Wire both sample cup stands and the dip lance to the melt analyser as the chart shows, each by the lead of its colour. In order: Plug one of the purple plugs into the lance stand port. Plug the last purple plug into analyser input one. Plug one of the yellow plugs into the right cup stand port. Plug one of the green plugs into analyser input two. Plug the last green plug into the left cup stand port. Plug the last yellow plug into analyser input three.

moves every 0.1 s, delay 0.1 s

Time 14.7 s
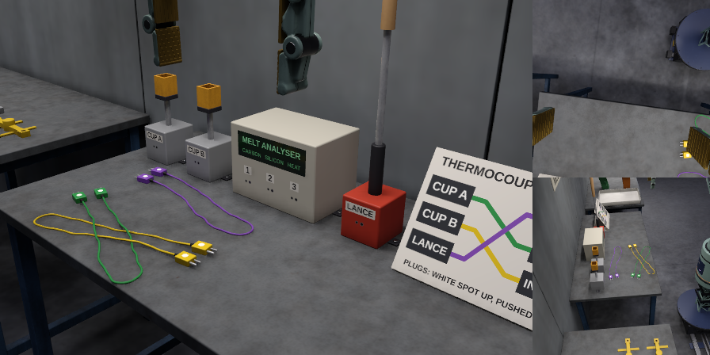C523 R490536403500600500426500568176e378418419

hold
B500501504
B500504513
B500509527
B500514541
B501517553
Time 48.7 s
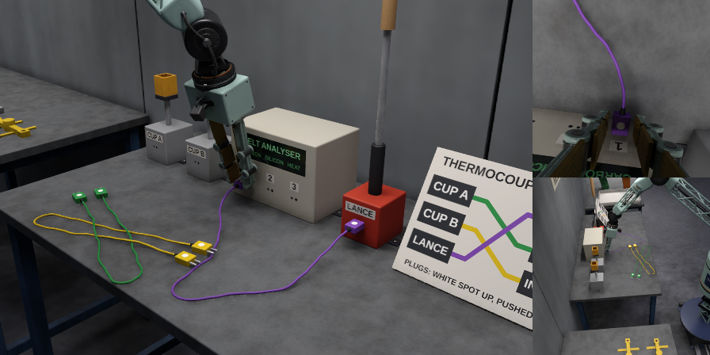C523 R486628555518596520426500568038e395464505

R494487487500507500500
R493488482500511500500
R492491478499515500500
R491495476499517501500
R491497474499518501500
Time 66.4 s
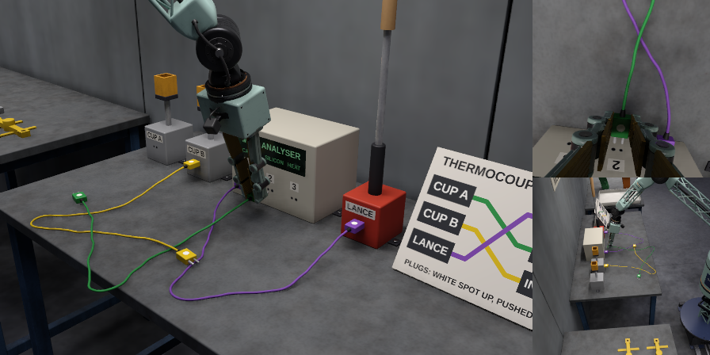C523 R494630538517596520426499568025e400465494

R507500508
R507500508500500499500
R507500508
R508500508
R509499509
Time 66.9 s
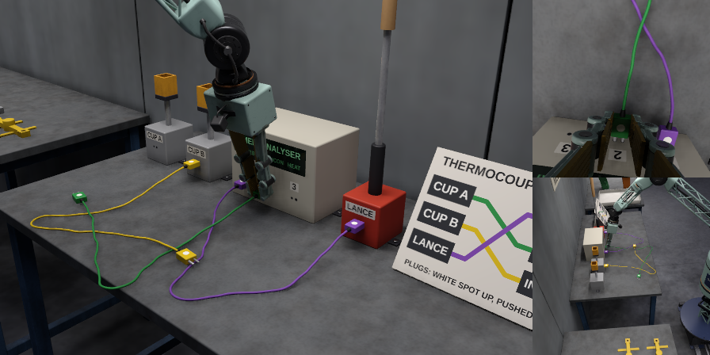C523 R498630542517597519426500568025e401468496

R508500509
R508500508
R504500504
R502500501
R499500499
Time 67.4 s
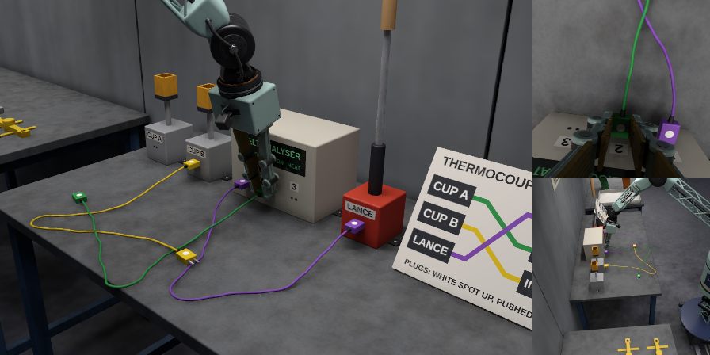C523 R499630543517597520426500568025e402470498

R499499498
hold
hold
R500499501
R501499501499500500513
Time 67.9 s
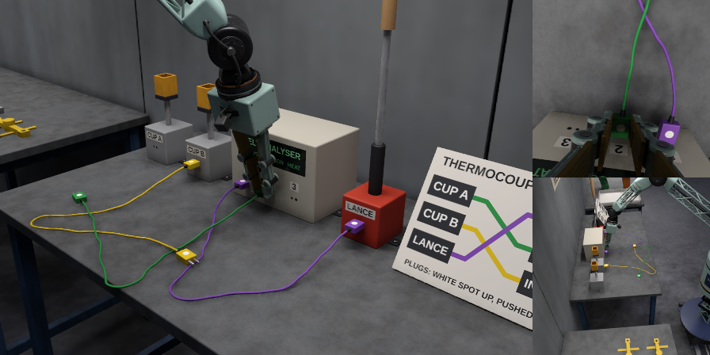C523 R499630543518596520426500568025e402469497

R501499502
hold
hold
hold
hold
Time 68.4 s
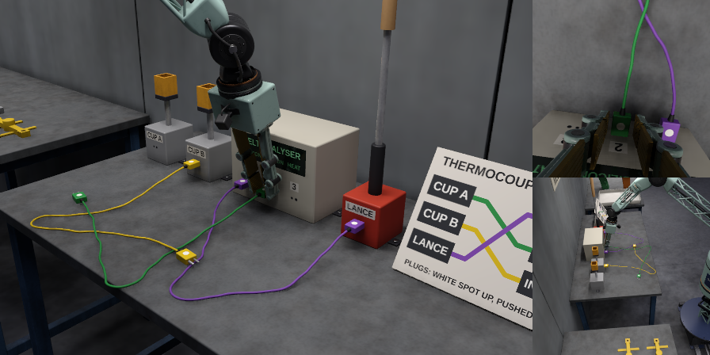C523 R499630544518597519426500568038e402469498

hold
R500497499
R498494497
R492489494500498500500
R484487490500496500500
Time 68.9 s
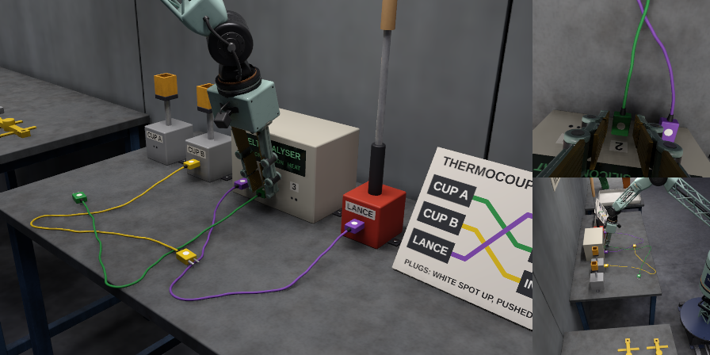C523 R499628543518596520426500567038e401468497

R473488484500493500500
R464490478500490501500
R455494475500487501500
R450496474500486501500
R446497475500485502500
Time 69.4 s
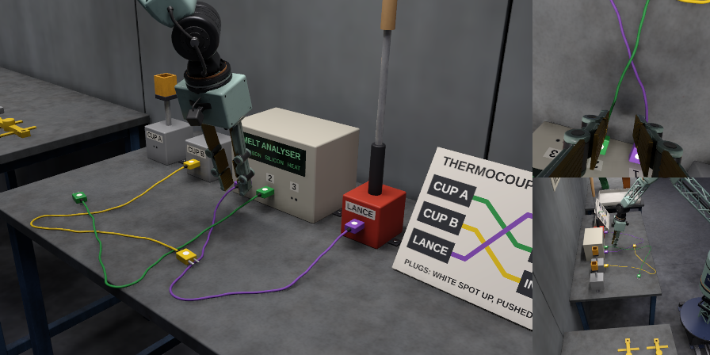C523 R482623533516596523416501554038e393456491

R445498475499484503500
R445499477499484503500
R444499479499484503500
R443499480499484503500
R443499481499484503500
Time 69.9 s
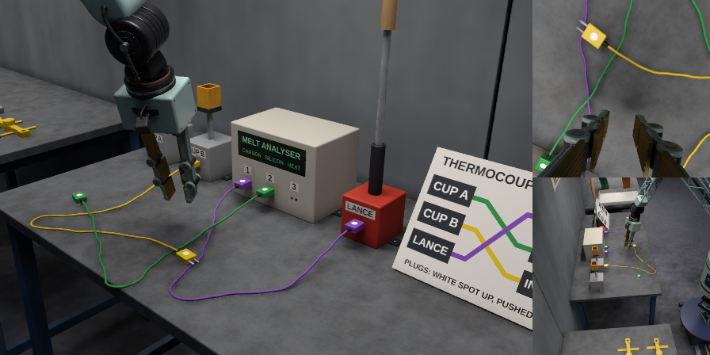C523 R454622521510596526405502530038e383443482

R442500484499484503500
R442500487499484503500
R441501492499484503500
R441501496500484503500
R441501503500484503500
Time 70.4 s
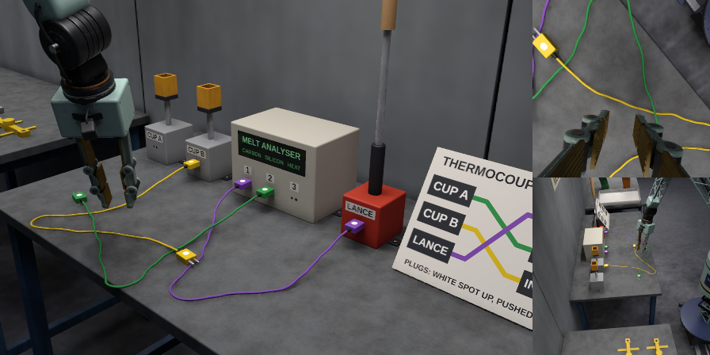C523 R424622513503596527400502503038e374434478

R443501510499484503500
R447501521499484503500
R453501531500484502500
R463501542500484502500
R472501549500484502500
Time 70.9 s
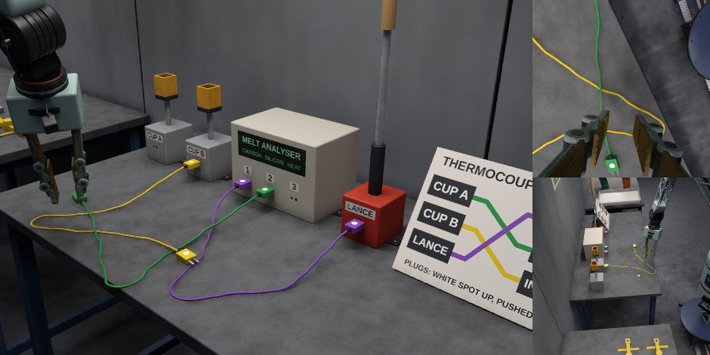C523 R397622522496597525403502476038e365429485

R484501555500484503500
R492500557501484502500
R500500553501486502500
R503500547502488501500
R506500534502491501500
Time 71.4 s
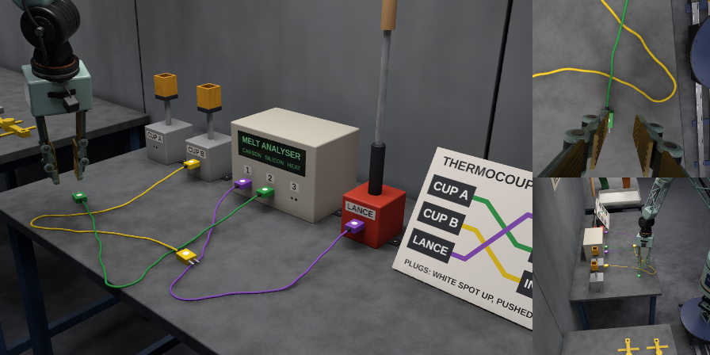C523 R391622549487597521413499451038e360432504

R505499522502495501500
R503500511502498500500
hold
R500499501502500500500
hold
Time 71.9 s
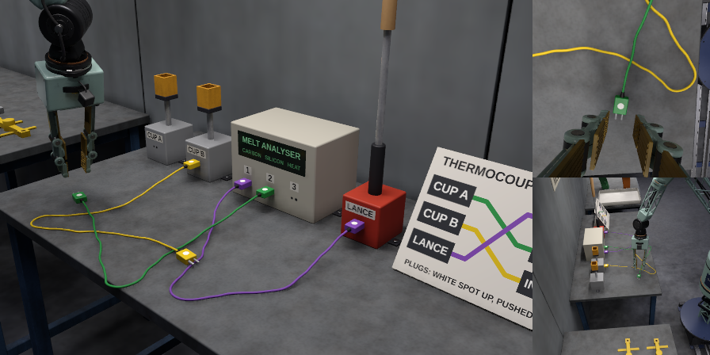C523 R392622557486597521417500445038e361435510

hold
R500509500
R500519500500501500500
R501529500500502500500
R500531499
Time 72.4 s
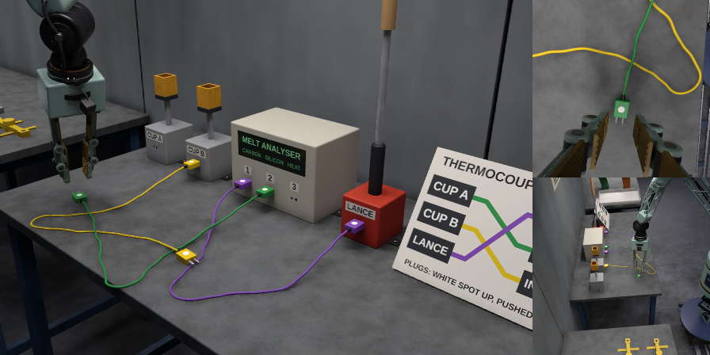C523 R393627557485596522416499445038e363437511

R500528499
R499521500500501499500
R500513500
R500509500
R500505500
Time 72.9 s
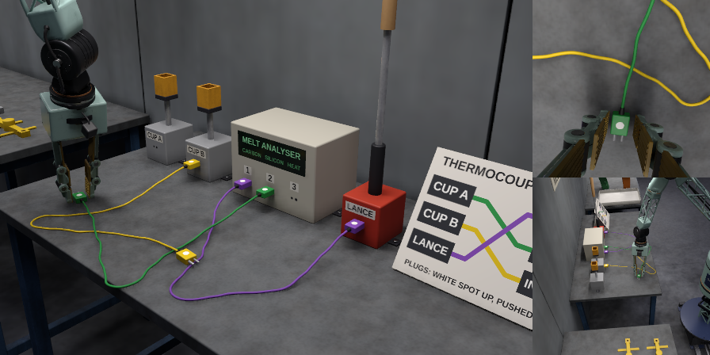C523 R393639557486597522415500447038e371445516

hold
R500500500
R500500500500500500462
hold
hold
hold
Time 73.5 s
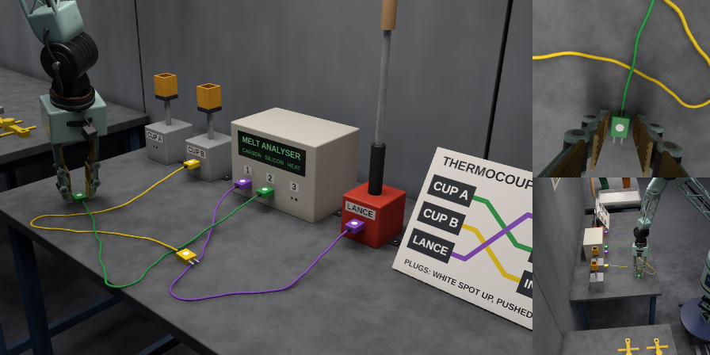C523 R392639557486597522415500447037e371446516

hold
hold
hold
R500497500
R501492501500501500500
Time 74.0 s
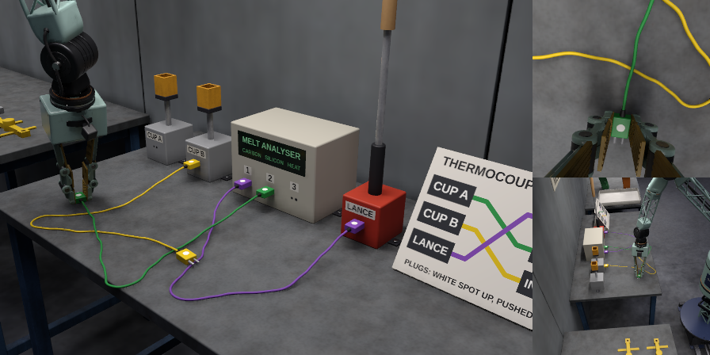C523 R392639557486597522415500447025e371446516

R502486504500503500500
R504481508500506500500
R506478514500510500500
R508476519500514501500
R510479524500517501500
